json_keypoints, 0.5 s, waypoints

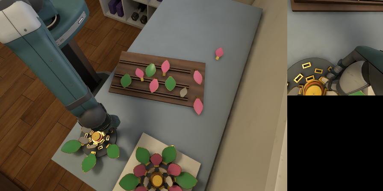R 479 -265 92, -36 -48 -80, 48 64 -60, 0, tips 16 39 124, 22 53 126, 4 53 125. Base. Camera 701 -266 710, -21 32 -92, 89 46 -4
{"arm": {"points": [521.6, -207.1, 188.3, 474.0, -271.7, 98.5, 483.6, -258.9, 86.5], "thumb": [15.5, 38.7, 124.1], "index": [21.6, 53.5, 125.8], "middle": [3.6, 53.2, 124.7]}, "base": [0.0, 0.0, 0.000]}

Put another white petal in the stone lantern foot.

{"arm": {"points": [521.3, -207.5, 188.2, 471.4, -275.0, 101.2, 485.4, -256.1, 83.5], "thumb": [15.5, 32.4, 124.4], "index": [21.3, 60.5, 125.9], "middle": [3.5, 59.8, 124.8]}}
